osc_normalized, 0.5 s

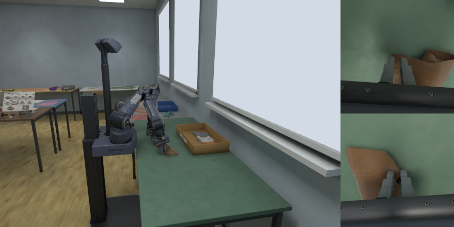R 371 -166 19, 19 4 -98, -95 -22 -20, 12. L 320 44 14, 5 2 -100, 97 23 5, 11. Base. Camera 144 -1588 688, 19 95 -25, 98 -19 0

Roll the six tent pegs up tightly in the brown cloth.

[0.035, 0.010, 0.011, -0.002, 0.004, 0.001, 0.94, 0.033, 0.006, 0.000, -0.002, 0.004, 0.000, 0.94, 0.000, 0.000, 0.000]
